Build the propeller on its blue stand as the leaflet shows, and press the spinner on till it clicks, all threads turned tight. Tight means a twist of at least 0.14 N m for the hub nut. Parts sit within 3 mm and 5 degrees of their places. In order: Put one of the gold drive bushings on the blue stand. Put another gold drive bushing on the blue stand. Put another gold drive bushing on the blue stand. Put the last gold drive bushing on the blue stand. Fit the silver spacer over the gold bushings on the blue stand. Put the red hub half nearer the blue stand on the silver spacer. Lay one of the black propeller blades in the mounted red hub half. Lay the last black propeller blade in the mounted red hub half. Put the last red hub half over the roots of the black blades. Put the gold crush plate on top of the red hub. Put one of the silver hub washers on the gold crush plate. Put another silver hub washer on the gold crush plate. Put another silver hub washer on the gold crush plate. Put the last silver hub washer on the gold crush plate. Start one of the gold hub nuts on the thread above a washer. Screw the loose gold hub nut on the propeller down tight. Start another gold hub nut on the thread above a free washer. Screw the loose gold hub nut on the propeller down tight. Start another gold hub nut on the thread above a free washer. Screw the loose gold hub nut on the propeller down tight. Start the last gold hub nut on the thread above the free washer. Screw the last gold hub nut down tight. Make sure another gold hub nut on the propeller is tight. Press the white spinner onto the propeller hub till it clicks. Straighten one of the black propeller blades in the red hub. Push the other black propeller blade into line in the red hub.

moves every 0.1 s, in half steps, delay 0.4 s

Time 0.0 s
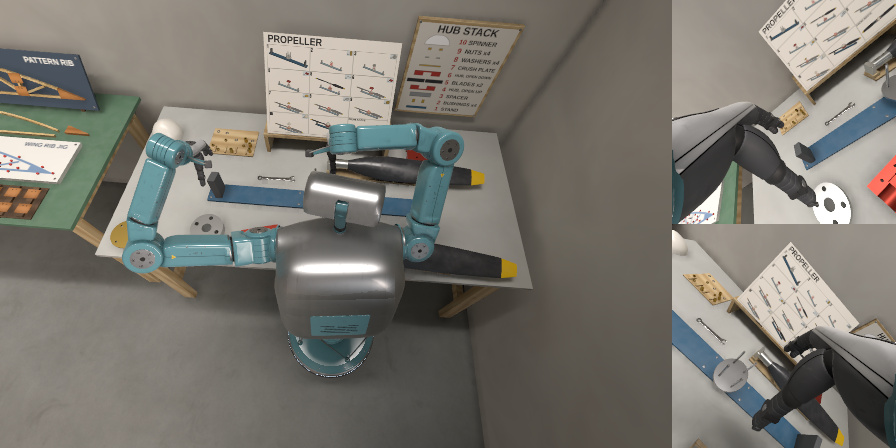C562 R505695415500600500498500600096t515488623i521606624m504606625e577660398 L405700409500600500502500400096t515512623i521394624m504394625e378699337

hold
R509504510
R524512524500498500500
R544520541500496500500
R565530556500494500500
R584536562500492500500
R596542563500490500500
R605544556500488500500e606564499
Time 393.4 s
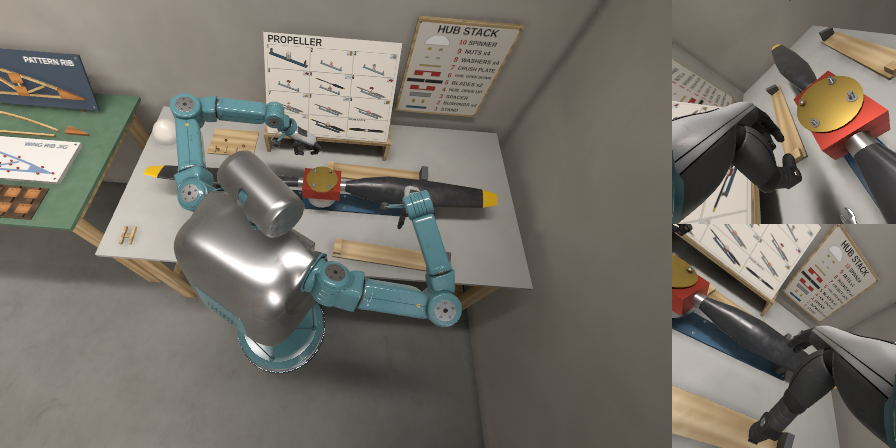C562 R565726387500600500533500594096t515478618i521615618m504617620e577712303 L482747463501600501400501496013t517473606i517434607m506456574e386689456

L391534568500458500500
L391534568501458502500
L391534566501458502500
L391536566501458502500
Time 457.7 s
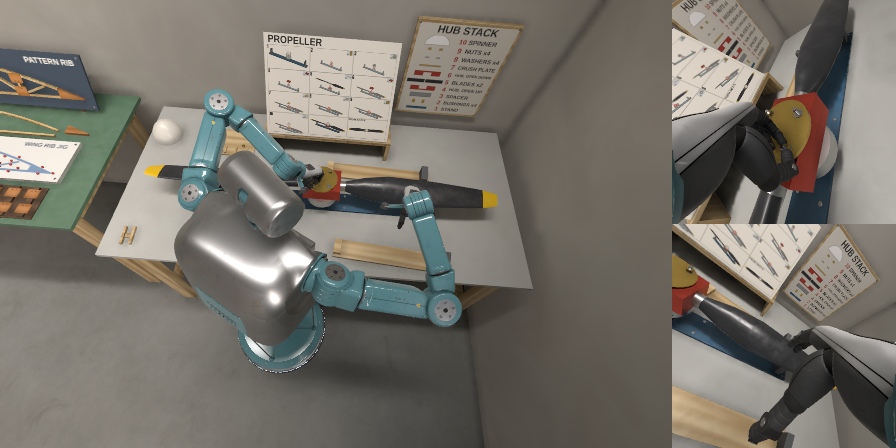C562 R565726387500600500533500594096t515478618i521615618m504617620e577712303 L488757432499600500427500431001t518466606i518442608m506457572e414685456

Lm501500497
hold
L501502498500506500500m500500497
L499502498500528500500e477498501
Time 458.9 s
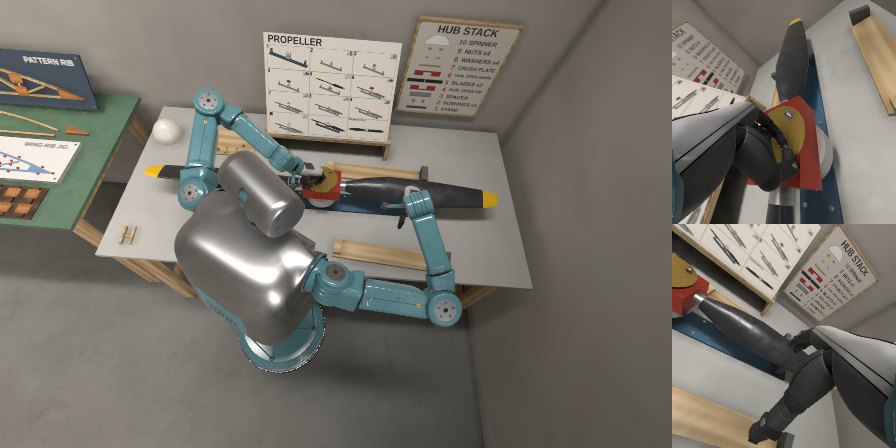C562 R566726387500600500533500594096t515478618i521615618m504617620e577712303 L488757432500600501409500458002t519466607i518442609m506455563e405685457

L498502499500514500500
hold
hold
L497504497498530501500e494488495
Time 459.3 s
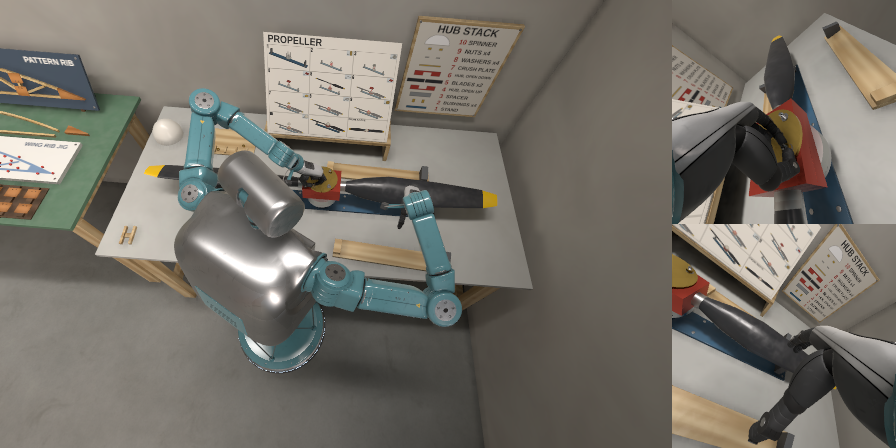C562 R565726387500600500533500594096t515478618i521615618m504617620e577712303 L488757433500600501402500479002t520466607i518442609m506455563e402685457

L497504497498552501500
L497502497500538500500
hold
hold
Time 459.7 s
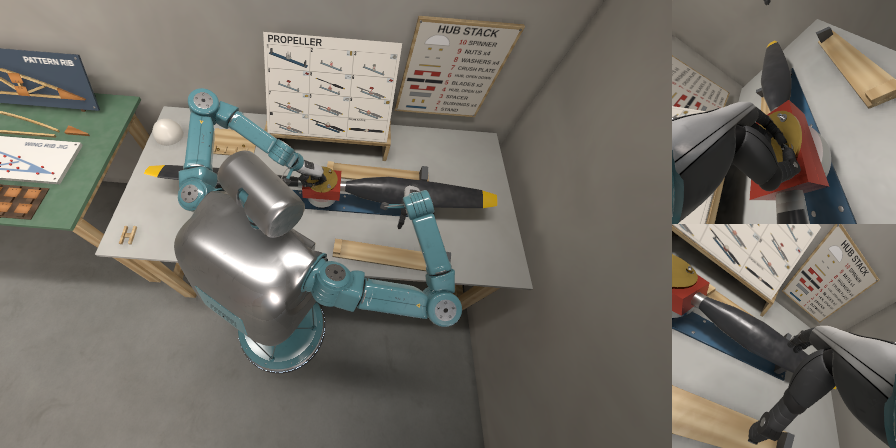C562 R565726387500600500533500594096t515478618i521615618m504617620e577712303 L488757433500600501401500484002t521466607i518442609m506455563e401685457

Lt497481488i504520485
L497502497500506500500
L496504495501522502500
L496502495500536500500
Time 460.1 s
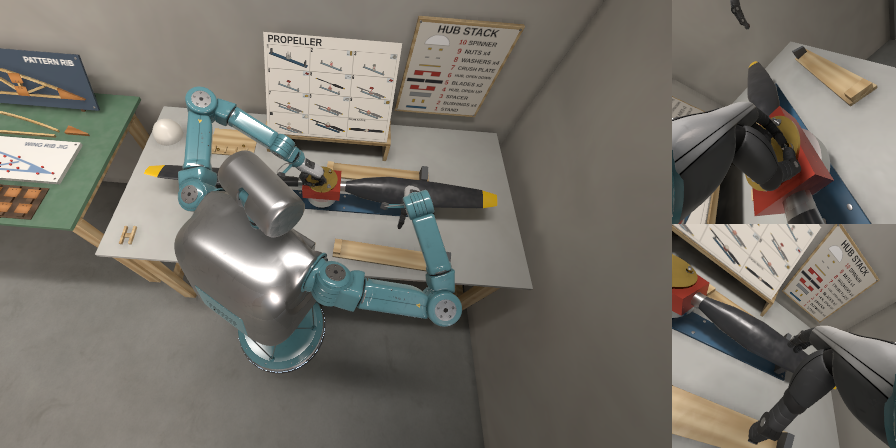C562 R566726387500600500533500594096t515478618i521615618m504617620e577712303 L488756433500600501400500505002t521466607i518442609m506455563e400683456

L497502497500528500500
hold
hold
hold
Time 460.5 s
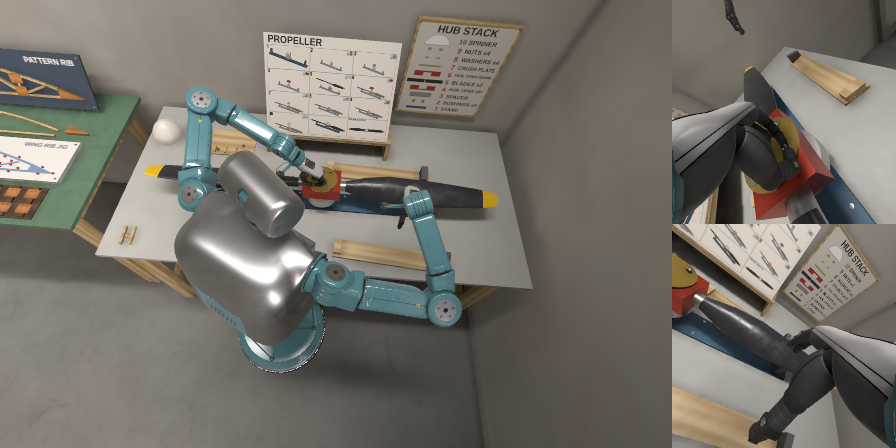C562 R566726387500600500533500594096t515478618i521615618m504617620e577712303 L488757432500600501401500515002t521466607i519441609m506455563e400683456

L498502501501528502500e497532509
L498502501501550502500
L499502502498538499500
L499502502498516499500
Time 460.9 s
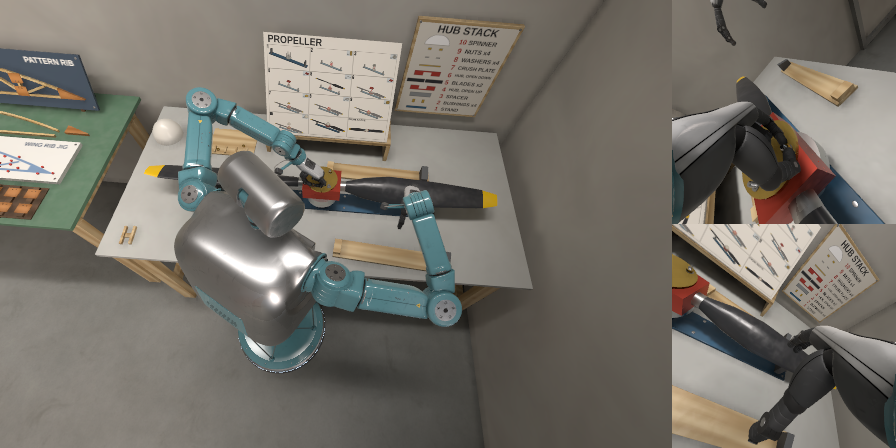C562 R565726387500600500533500594096t515478618i521615618m504617620e577712303 L488756432501600501403500523002t521466607i519441609m506455563e400684456

Lt496482489i504521484
hold
L499502502501506502500
L499502504501528502500
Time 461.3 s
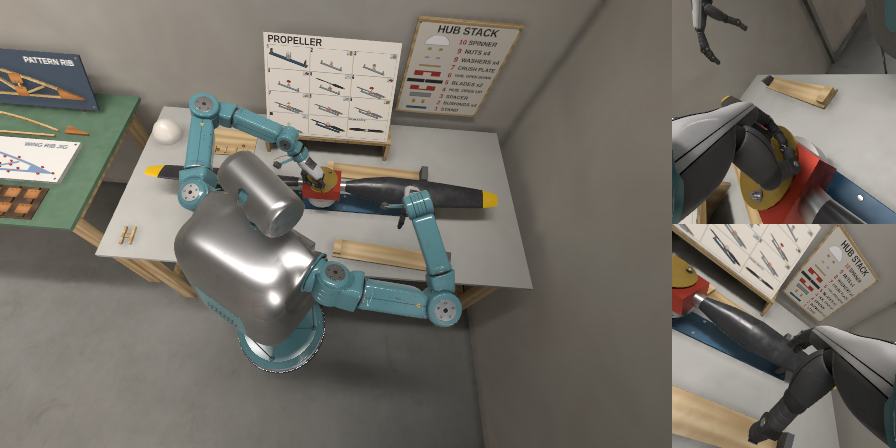C562 R565726387500600500533500594096t515478618i521615618m504617620e577712303 L488757432501600500411500545002t522465607i519441610m506455563e400690458

L501502504500548500500
L501502504500538500500
hold
Lt494483488i505521483
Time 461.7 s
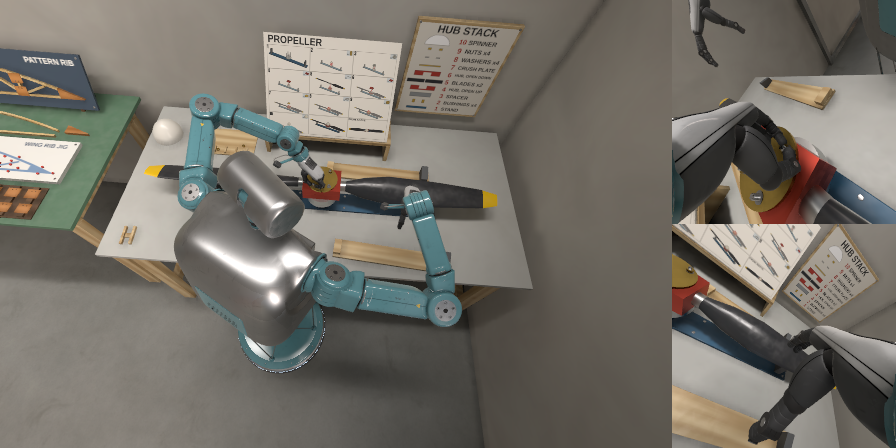C562 R565726387500600500533500594096t515478618i521615618m504617620e577712303 L488757432500600500413500550002t522465607i518441609m506455563e400691458

hold
Lt495487492i504517488
L501502504500498500500t498495498i501506497
L502502501500494500500t500501500i500499500
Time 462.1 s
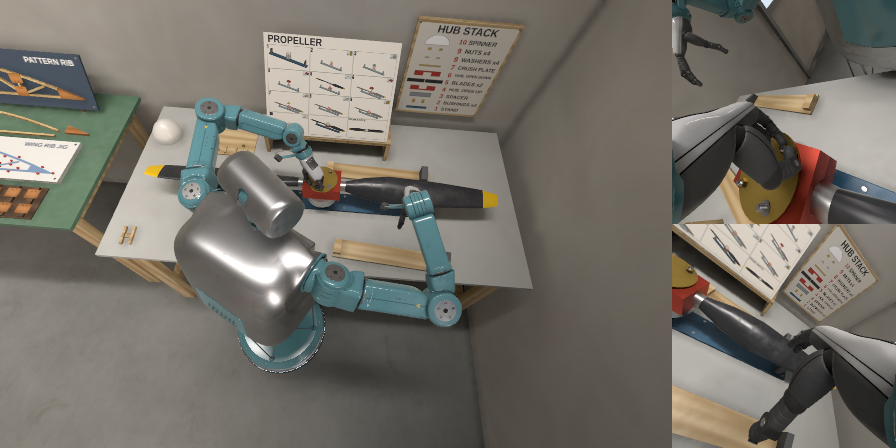C562 R565726387500600500533500594096t515478618i521615618m504617620e577712303 L489757432501600500425500566002t523465607i518441609m506455563e403696459

L502502501501494502500
L502502501501496502500t500503500i500497500
L502502501500496500500t500503501i500497500
Lt499506502i499492500m500501502
L500502500500498500500t496507502i499493499m500501505
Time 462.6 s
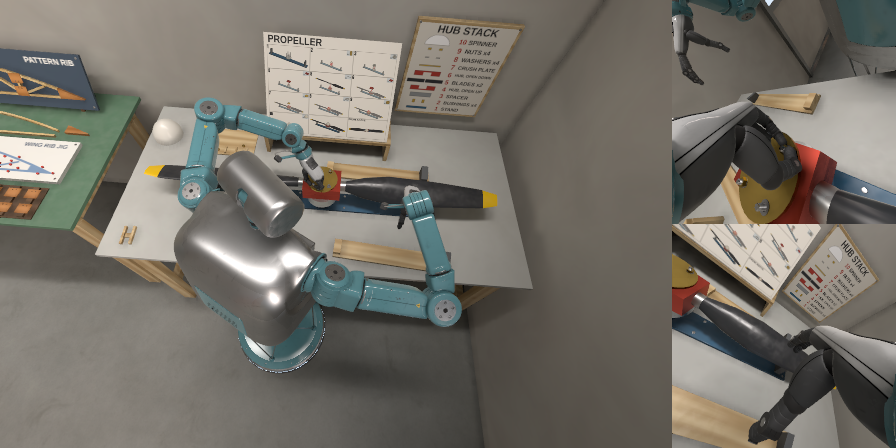C562 R565726387500600500533500594096t515478618i521615618m504617620e577712303 L489757432501600500423500564002t523466607i518441609m506455563e402696459

Lt495505500m500502507
Lt495503499i500499499m500501507
Lt496501498i500502499m500500506
Lt498498499i500502500
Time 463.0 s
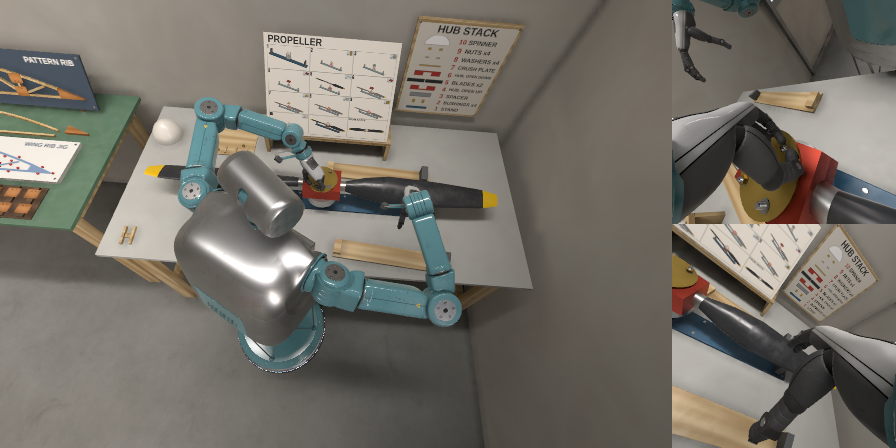C562 R565726387500600500533500594096t515478618i521615618m504617620e577712303 L489757432501600500422500563008t523469607i518438609m506455563e402695459

Lt500497500i500502500m500500502
L500496500t501499500i500499500m500500501
L500478500m500500501
L500458500t500501500
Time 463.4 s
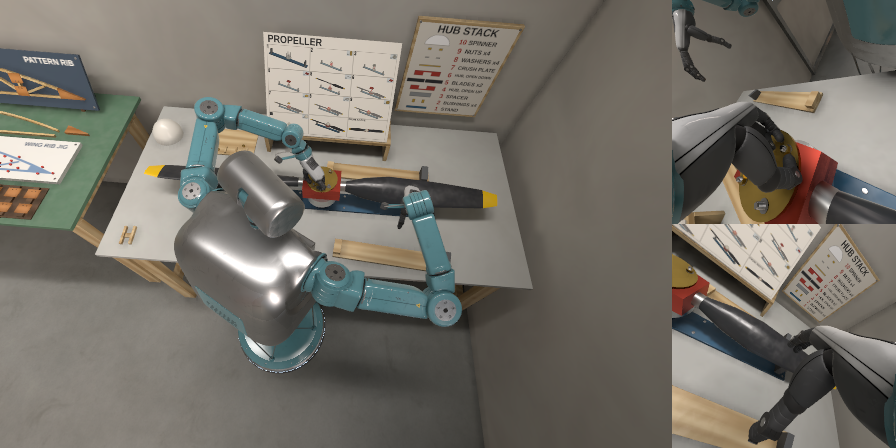C562 R565726387500600500533500594096t515478618i521615618m504617620e577712303 L489757432501600500422500562013t517474606i517434608m506457572e402695459

L498450501e496472495
L493454506500496500500
L478470523500490500500
L458488542500486500500
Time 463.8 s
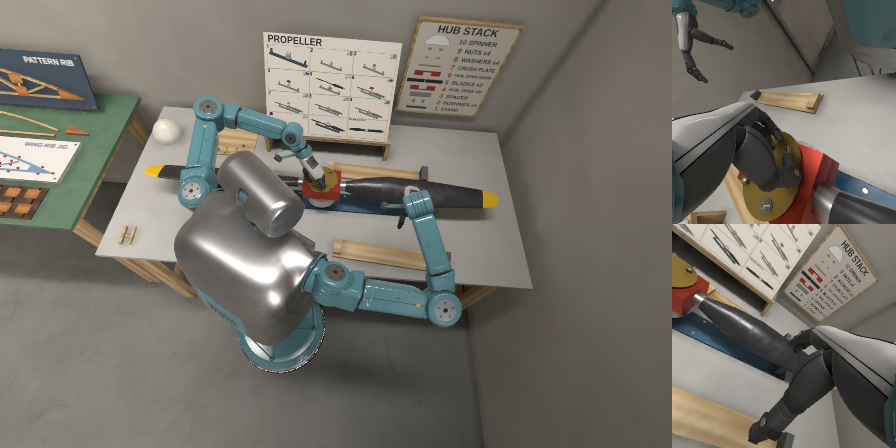C562 R565726387500600500533500594096t515478618i521615618m504617620e577712303 L489754432501600500422500562012t518472606i517434608m506457574e402695459

L437506561500476500500
L420518574500464500500e401514484
L409526580500456500500e394516474
L405530581500450500500e393520465
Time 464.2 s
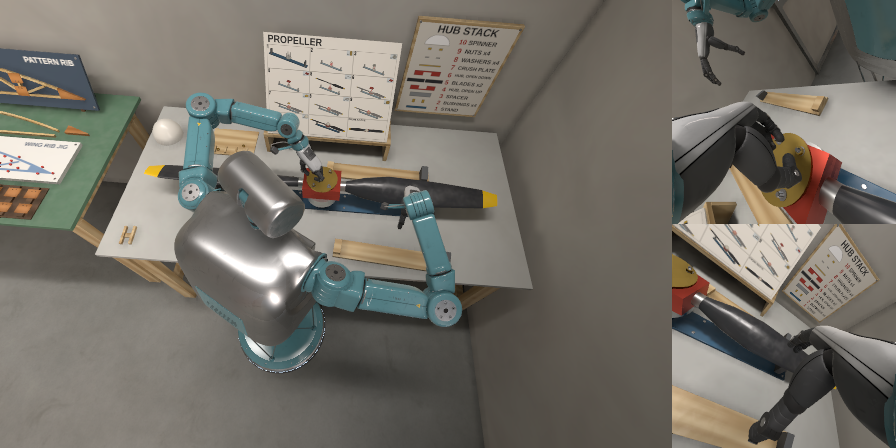C562 R566726387500600500533500594096t515478618i521615618m504617620e577712303 L486746435501600501419500559012t517472606i517433608m506457574e398690458

L404536577499444502500
L404538577501440502500
L404538575501436502500
L401538574500434500500
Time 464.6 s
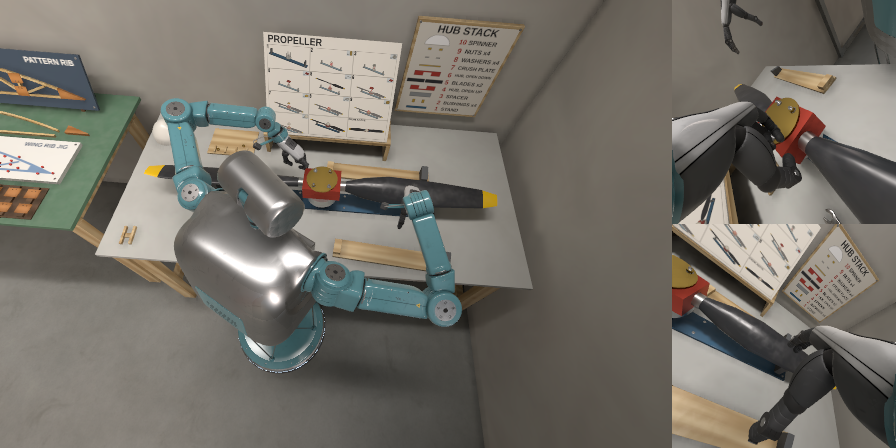C562 R565725387500600500533500594096t515478618i521615618m504617620e577712303 L468750451501600501406501534012t517472606i517433608m506457574e378693455

L402538571500432500500
L402540569501430502500
L400542570501430502500
L399542568501430502500
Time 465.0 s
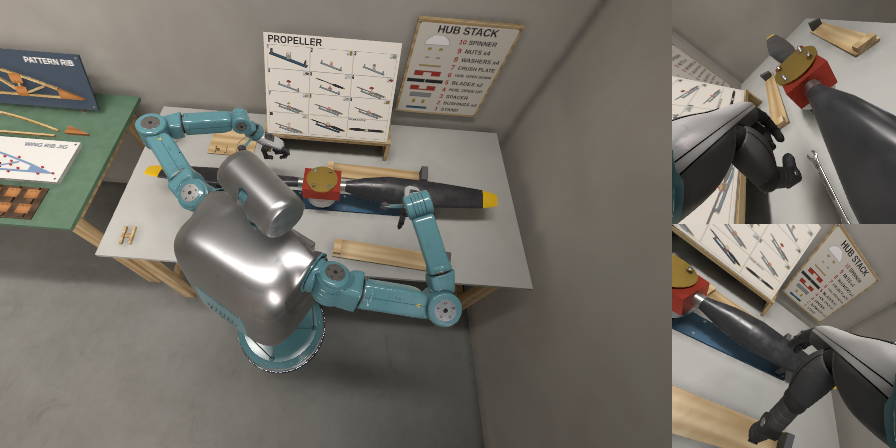C562 R565726387500600500533500594096t515478618i521615618m504617620e577712303 L447758467500600500401500488012t517472606i517433608m506457574e358700444

L399542566501432502500
L397542567502434501500
L396542565502438501500e487512479
L395544561501440502500e493510485
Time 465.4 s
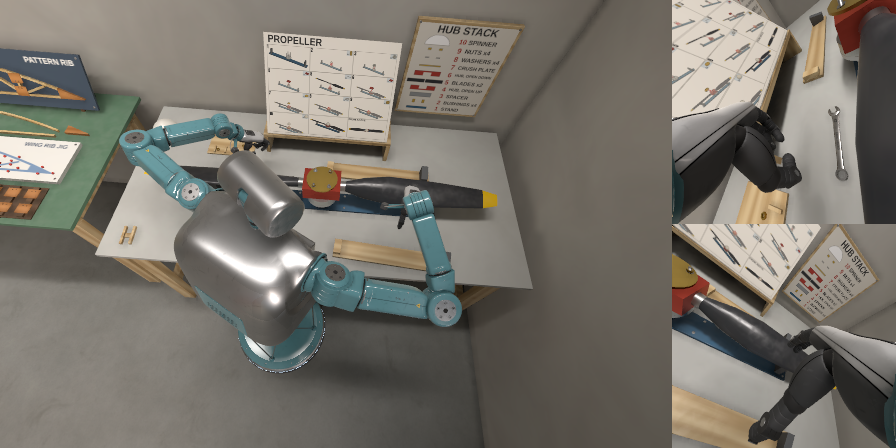C562 R565726387500600500533500594096t515478618i521615618m504617620e577712303 L425767482500600500420500440012t517472606i517433608m506457574e345707433

L395544559501444502500e496506495
L395542559501450502500
L399540553501458502500
L409536546502468501500
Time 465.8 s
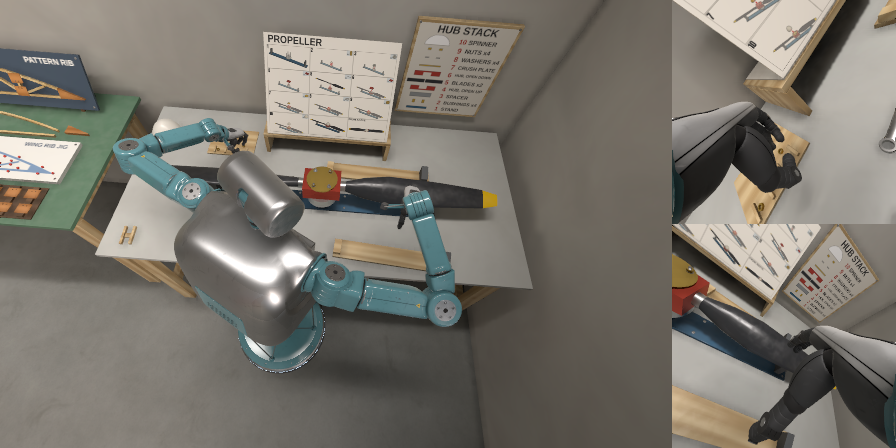C562 R565726387500600500533500594096t515478618i521615618m504617620e577712303 L403776496500600500457500410012t517472606i517433608m506457574e340709426

L431528533502478501500
L453518523500486500500
L476508511
hold
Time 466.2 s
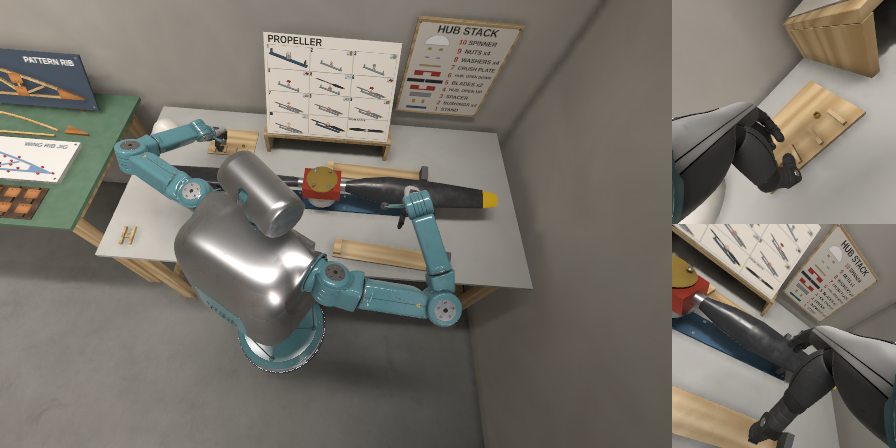C562 R565726387500600500533500594096t515478618i521615618m504617620e577712303 L380785507500600500490499400012t517472606i517433608m506457574e340710426

hold
L501516502502500501500
L499532502
L498540501
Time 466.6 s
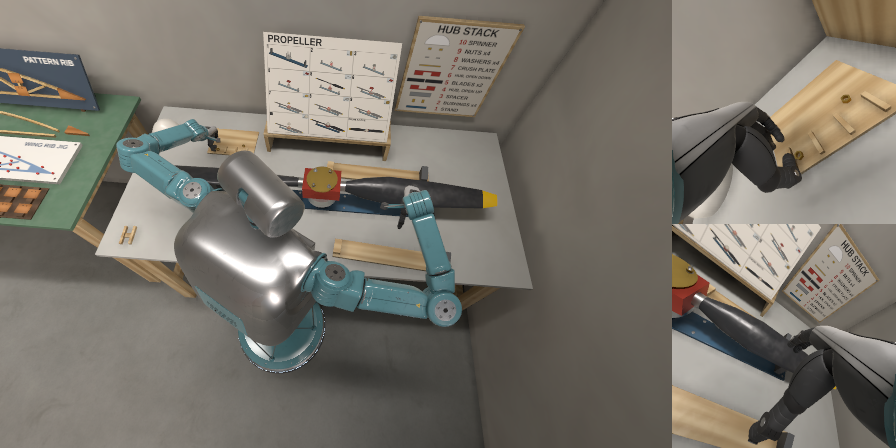C562 R565726387500600500533500594096t515478618i521615618m504617620e577712303 L372788511500600499499499400012t517472606i517433608m506457574e341710428

L498538501
L500532500
L500522500
hold
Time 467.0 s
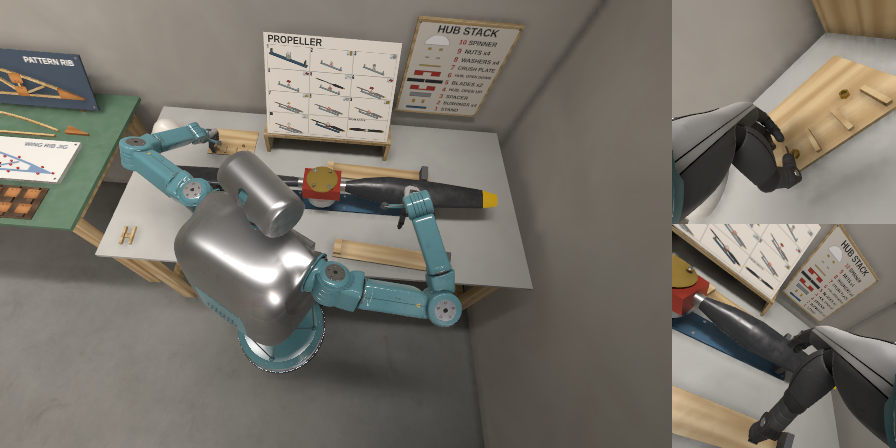C562 R565726387500600500533500594096t515478618i521615618m504617620e577712303 L371793512499600500499500400012t517472606i517433608m506457574e343710429

hold
hold
Lt500497500i500502501
Lt500495501i500504501
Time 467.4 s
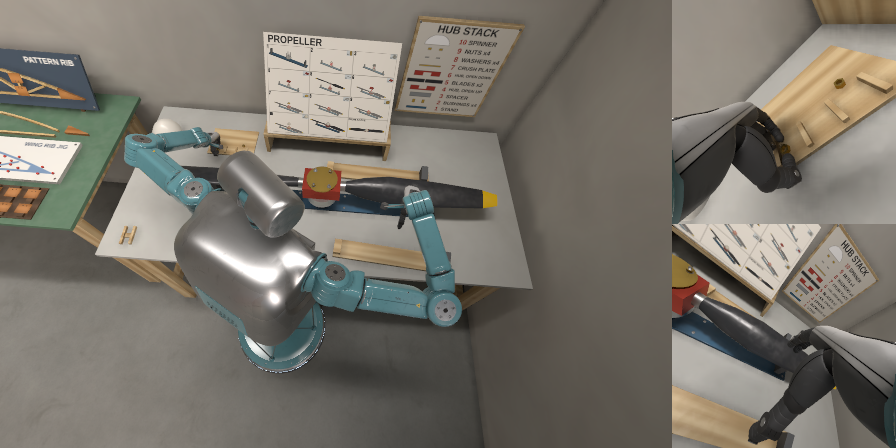C562 R565726387500600500533500594096t515478618i521615618m504617620e577712303 L371798512499600501499501400012t517472606i517434607m506457574e345710433

Lt500495500
L498506499i500505500
Li501505500
hold
Lt500498501i500504501
Li499499501
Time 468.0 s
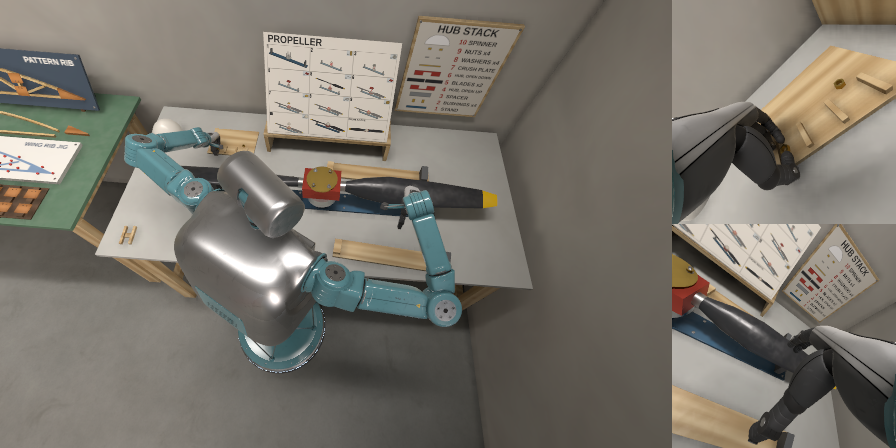C562 R565726387500600500533500594096t515478618i521615618m504617620e577712303 L372798512500600501499501400006t517468606i518437607m506457574e345710433

Lt501500499i500501499
Lt501498498i501504498m500500497
Lt501496497i501506497
Lm500500497
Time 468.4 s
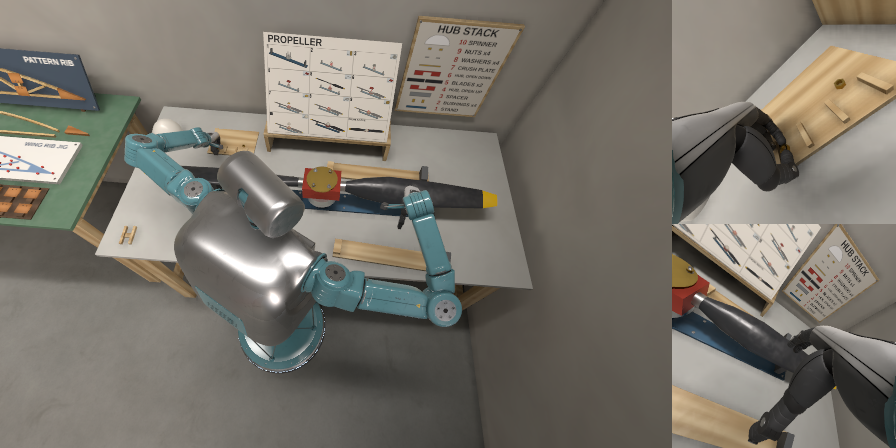C562 R565726387500600500533500594096t515478618i521615618m504617620e577712303 L372798512500600501499501400003t517467606i518441608m506457574e345710433

Lt501494498i501506499m500500497
Lm500500497
Li501506498m500500497
Lt501493497i501507497m500500497
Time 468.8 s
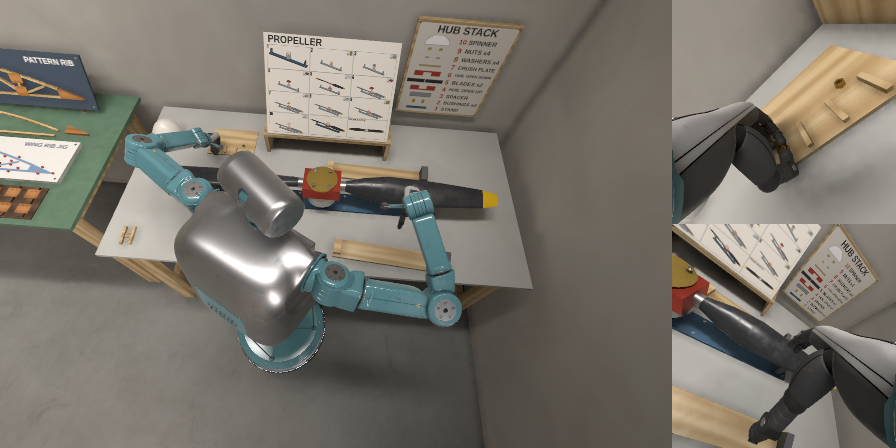C562 R565726387500600500533500594096t515478618i521615618m504617620e577712303 L371798512500600501499501400002t518466605i519442606m506457571e345710433

L499500498
L498494499m500500497
L498484499
L500476500
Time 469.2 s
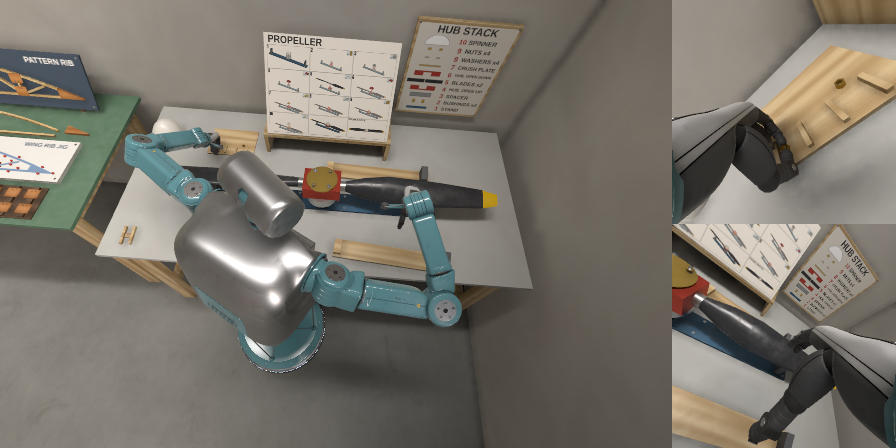C562 R565726387500600500533500594096t515478618i521615618m504617620e577712303 L371798512500600501499501400002t518466606i519442607m507456568e345710433

L502474499m500499498
L500474500
L500484500
hold
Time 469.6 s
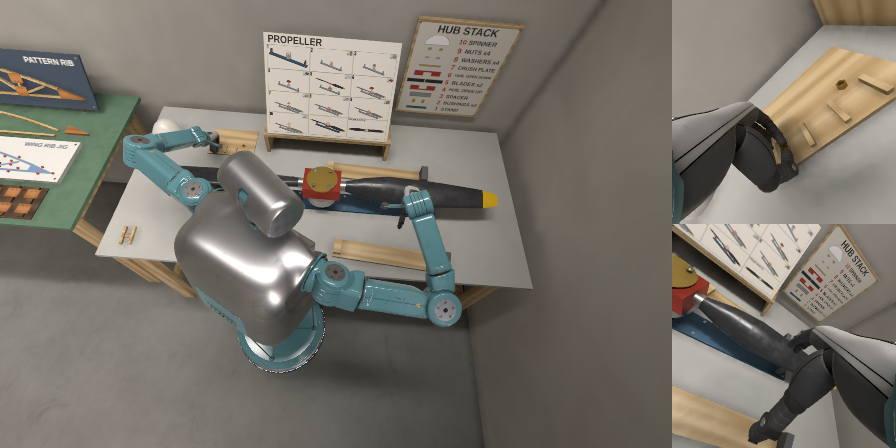C562 R565726387500600500533500594096t515478618i521615618m504617620e577712303 L371796512499600501499501400002t518466606i518442607m507456565e344710431

L500500500
hold
hold
hold
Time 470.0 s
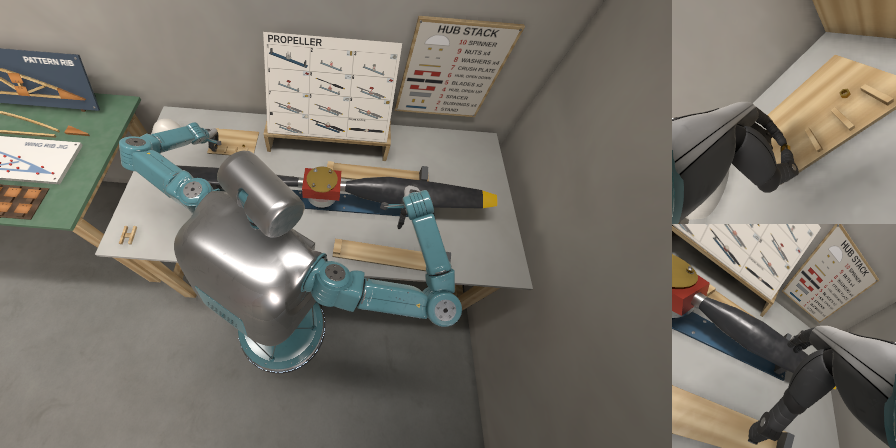C562 R565726387500600500533500594096t515478618i521615618m504617620e577712303 L371792512499600501499501400002t518466606i518442607m507455563e343710429

L520488496
L541476492500502500500
L564464485
L581456478500504500500
L590452473500506500500
L591450468498506501500
L590450466498506501500
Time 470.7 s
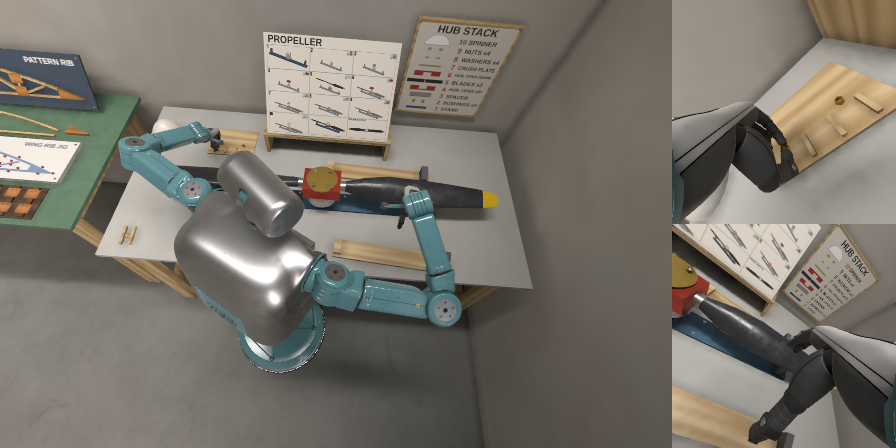C562 R565726387500600500533500594096t515478618i521615618m504617620e577712303 L374790511499600501499501400002t518466606i518442607m507455563e342709429

L592450466499508498500
L592452464499508498500
L589452463498508501500
L588452461498508501500
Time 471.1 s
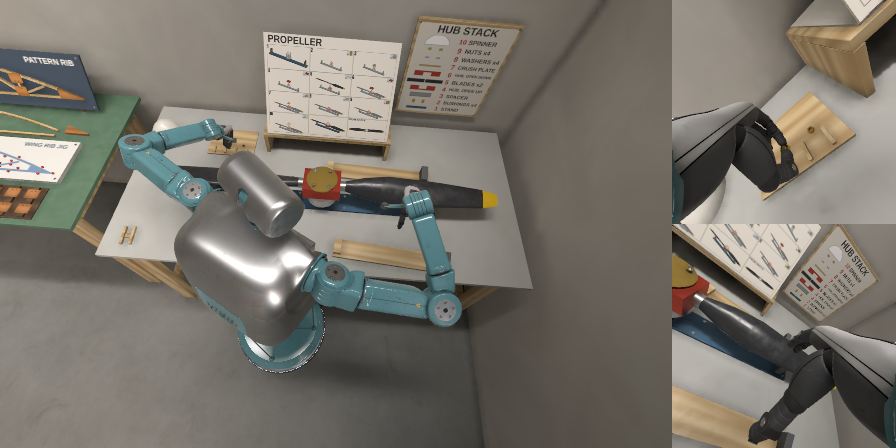C562 R565726387500600500533500594096t515478618i521615618m504617620e577712303 L394779505499600501495501400002t518466606i518442607m507455563e344708431

L590452458500508500500
L589454456500508500500
L589454454498510501500
L587456455498510501500e556472540
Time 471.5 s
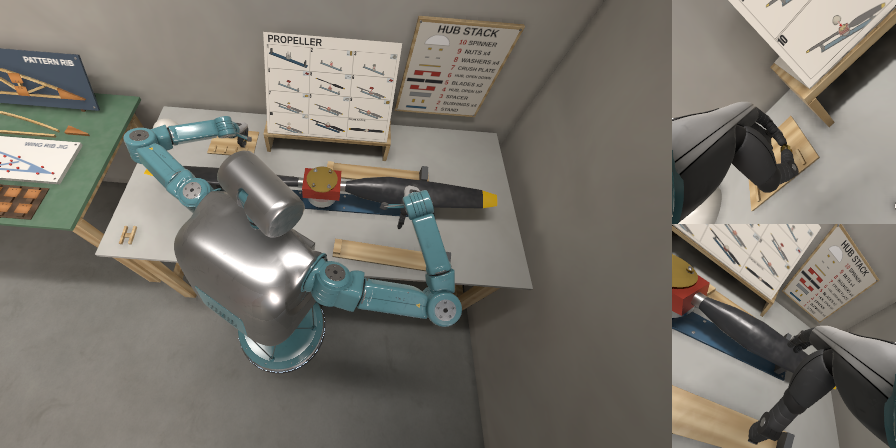C562 R565726387500600500533500594096t515478618i521615618m504617620e577712303 L411770499500600501490501401002t518466606i518442607m507455563e348707436

L588456453499510498500e562468538
L587458449499508498500e567470536
L587460449498508501500e573470534
L586460447498508501500e578470531
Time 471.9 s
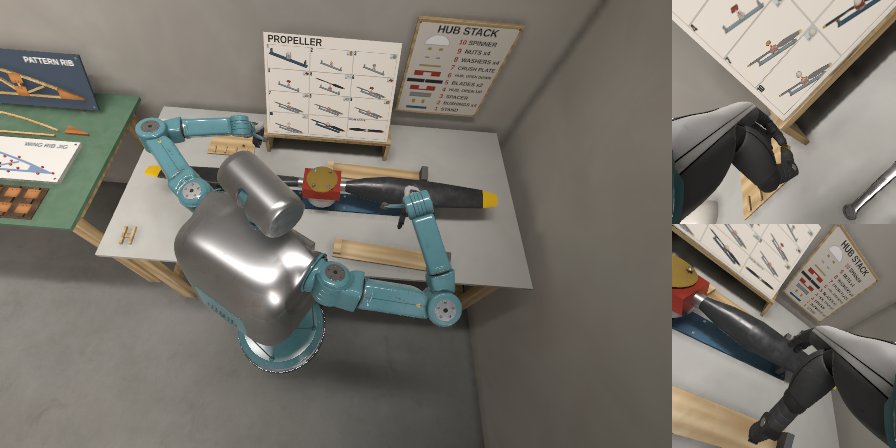C562 R565726387500600500533500594096t515478618i521615618m504617620e577712303 L433758488499600501483500401002t518466606i518442607m507455563e358703445

L586462445500508500500e581468526
L585468443500508500500e585466520
L586470440500508500500
L585478437500506500500
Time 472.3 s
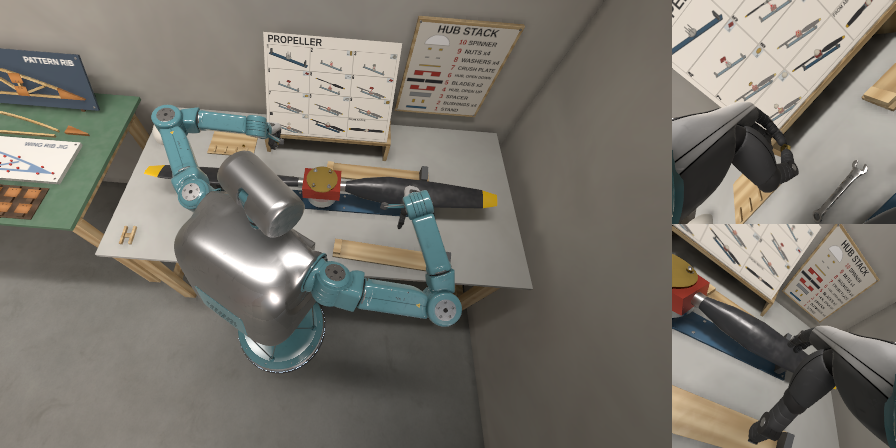C562 R565726387500600500533500594096t515478618i521615618m504617620e577712303 L452749478500600500477500403002t518466606i518442607m507455563e372696453

L583488437499506498500
L576510440498506499500
L564528447e582498494
L542540464500504500500e557508495
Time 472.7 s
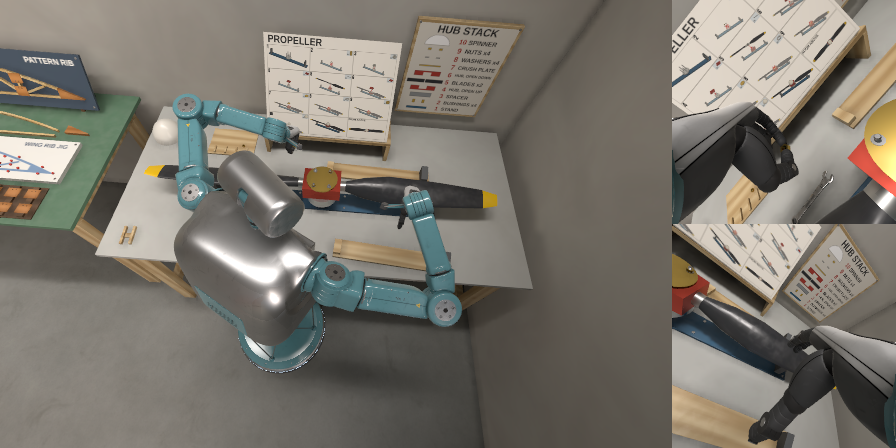C562 R565726387500600500533500594096t515478618i521615618m504617620e577712303 L470742465499600500471500404002t518466606i518442607m507455563e391690457

L520540483
L505528494
L500510500
hold
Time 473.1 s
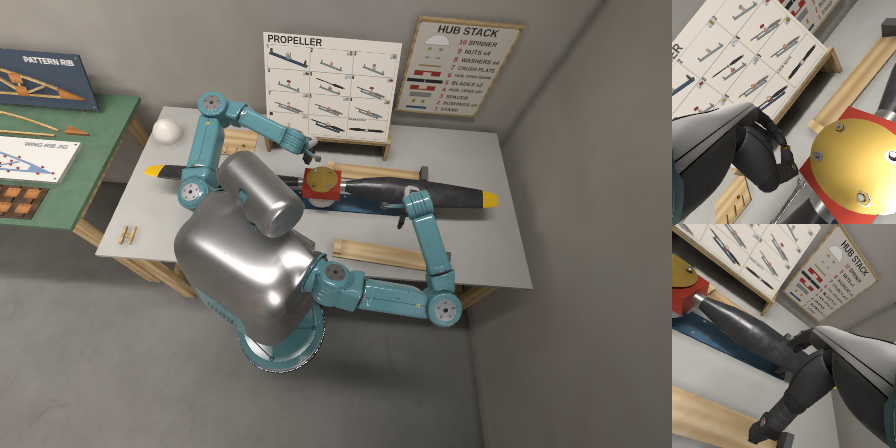C562 R565726387500600500533500594096t515478618i521615618m504617620e577712303 L487743452499600499468499405002t518466606i518442607m507455563e411688457

hold
L499508498
L499516498
L499520498
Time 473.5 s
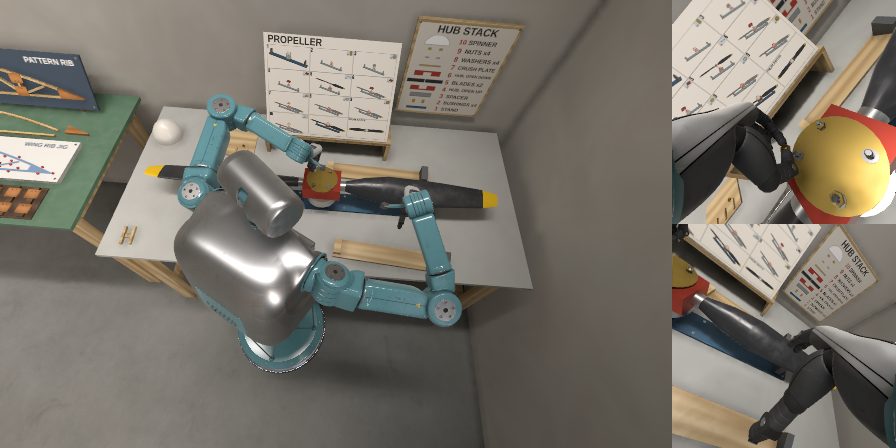C562 R565726387500600500533500594096t515478618i521615618m504617620e577712303 L489749450500600500466500406002t518466606i518442607m507455563e415690457

L500518500
L501514502
L501508502
L498504501
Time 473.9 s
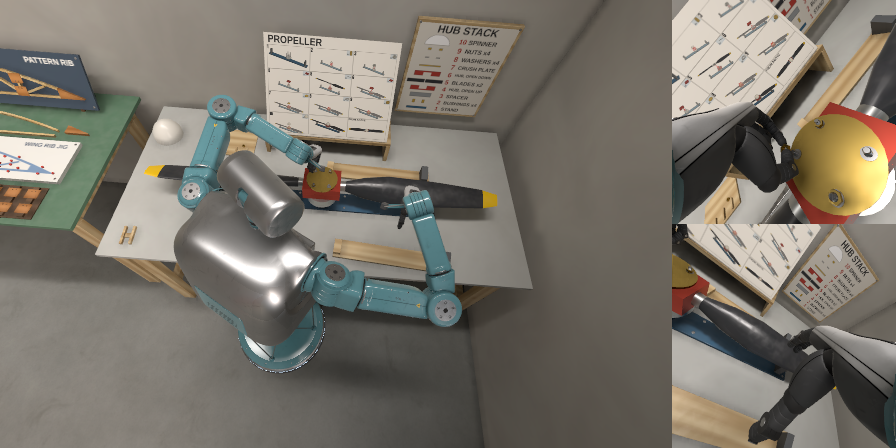C562 R565726387500600500533500594096t515478618i521615618m504617620e577712303 L489750450500600500466500406002t518466606i518442607m507455563e415691458

L498502499
L499502498
L501502498
L501502498
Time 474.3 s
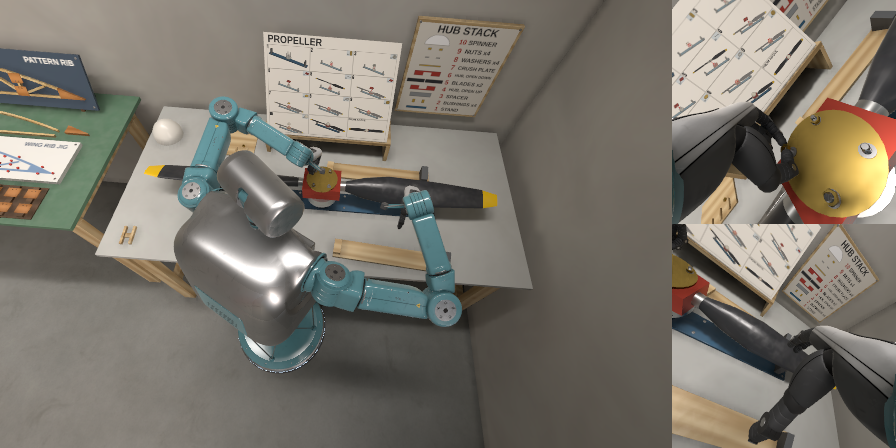C562 R565726387500600500533500594096t515478618i521615618m504617620e577712303 L489753450500600500466500406002t518466606i518442607m507455563e415693458

L502504499
hold
L501504502
L500504500
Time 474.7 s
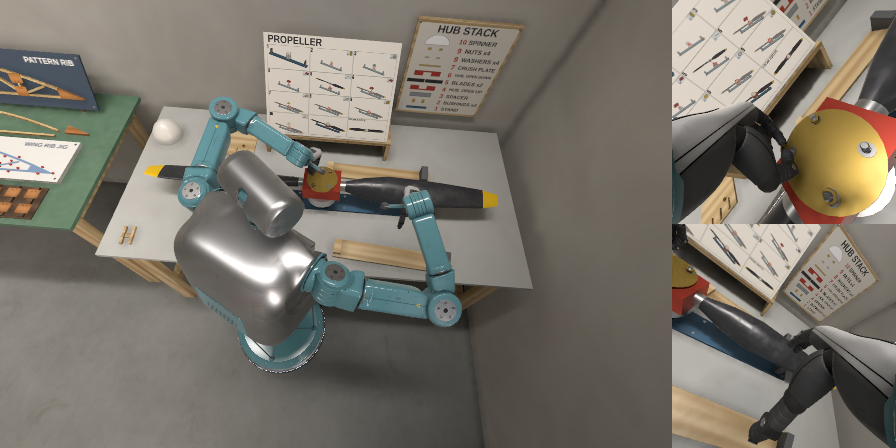C562 R565726387500600500533500594096t515478618i521615618m504617620e577712303 L489754450500600500466500406002t518466606i518442607m507455563e415693458

L498504501
L500506500
L500508500t499493497
hold
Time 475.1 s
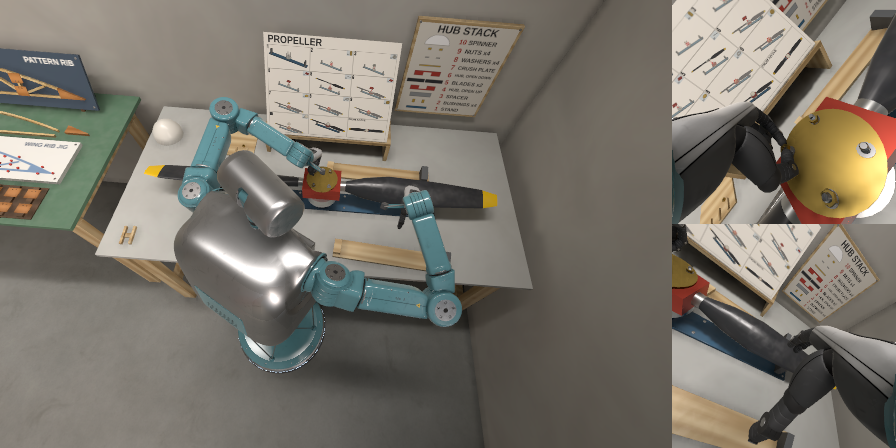C562 R565726387500600500533500594096t515478618i521615618m504617620e577712303 L489754450500600500466500406002t518466606i518442607m507455563e416694458

hold
L500502500500512500500t501492496i502508496
L500502500500526500500t501491496i502509496
L500504500500546500500e456500507
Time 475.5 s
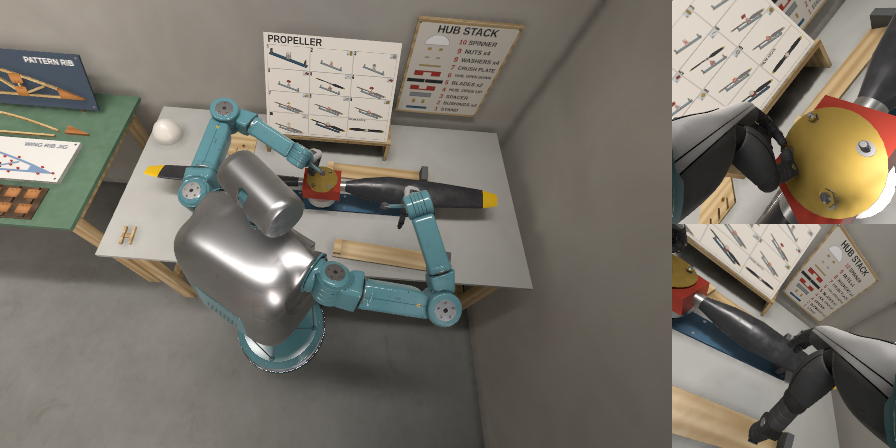C562 R565726387500600500533500594096t515478618i521615618m504617620e577712303 L489756450500600500466500406002t518466606i518442607m507455563e416695458

L500504500500568500500
L500504500500588500500e424506504
L500504500500600500500
L499504498500596500500e444490496
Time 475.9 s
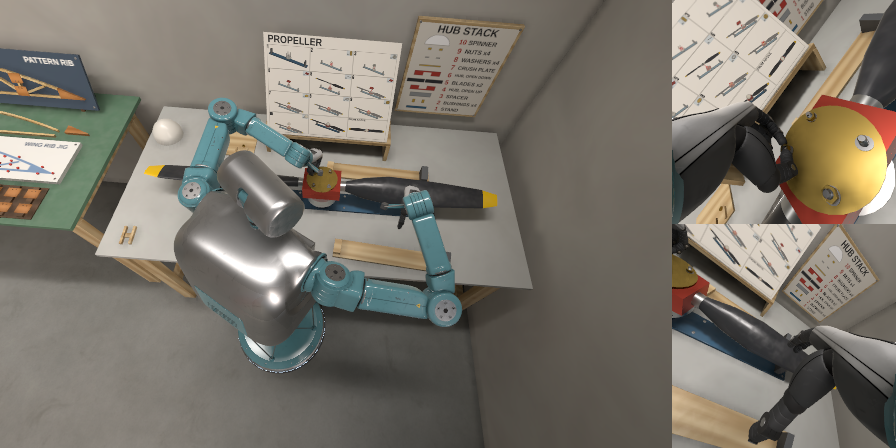C562 R565726387500600500533500594096t515478618i521615618m504617620e577712303 L489756450500600500458500409002t517466606i519442608m507455563e413695458

L499504498500584500500
L499504498500578500500
L499504498498576501500
L499504498498576501500
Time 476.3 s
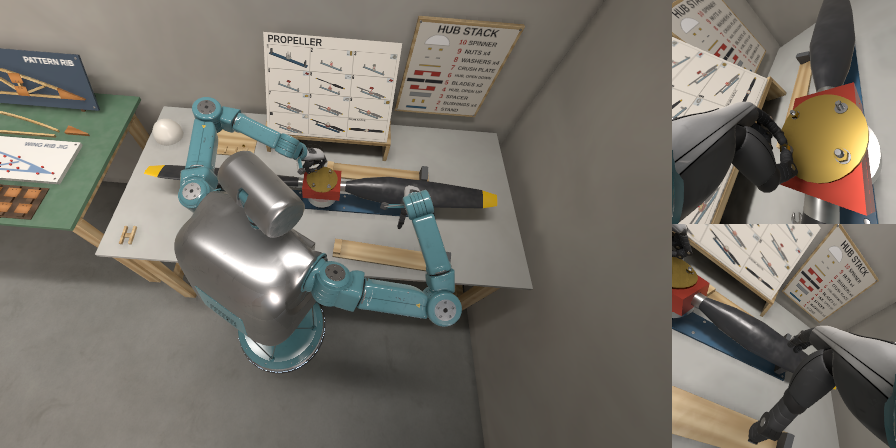C562 R565725387500600500533500594096t515478618i521615618m504617620e577712303 L490756450499600500414500449002t517466606i519442608m507455563e399695459

L499504498500578500500e523528506
L499504498500588500500
L499504498500598500500
L498504499498606501500e581530499
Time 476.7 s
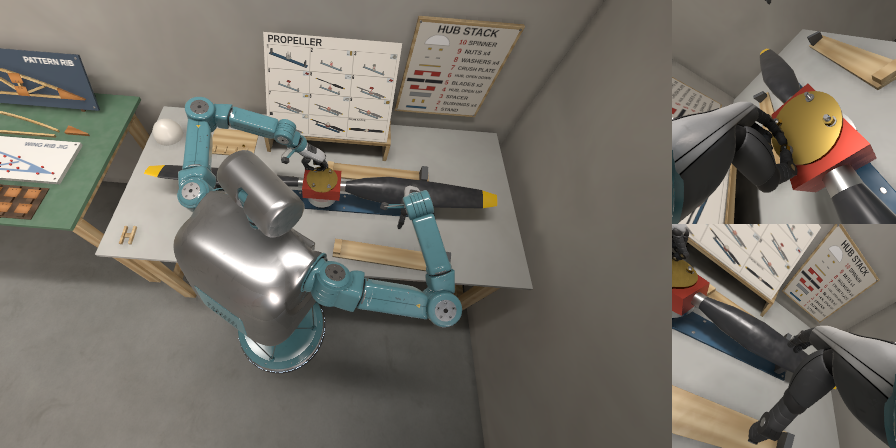C562 R565726387500600500533500594096t515478618i521615618m504617620e577712302 L490756450499600500400499507002t516465606i519442608m507455563e395695459

L498504499498612501500
L497504497500616500500
L497504497500614500500e611504475
L497504497501598502500
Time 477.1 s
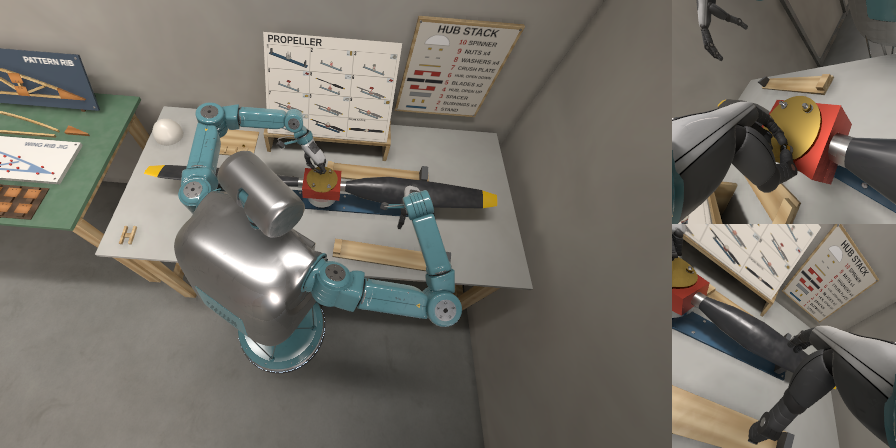C562 R565726387500600500533500594096t515478618i521615618m504617620e577712303 L490756450500600501418499558002t517465606i519442608m507455563e403702460

L498502499501576502500
L498502499501546502500
hold
hold
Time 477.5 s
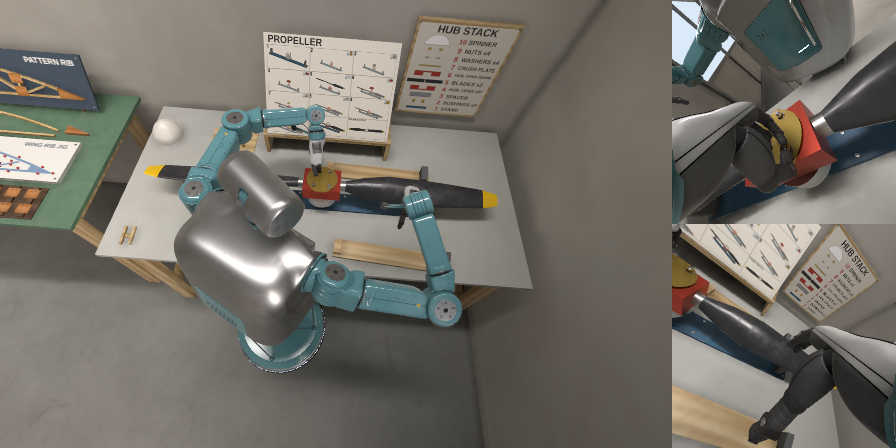C562 R565726387500600500533500594096t515478618i521615618m504617620e577712303 L490756449501600500487500599002t516465606i519442608m507455563e425705457

L499504498t503492496i501508495
L501504498500496500500t501496499i500504498
L501504498500494500500t500501500i500499500
L500504500500490500500
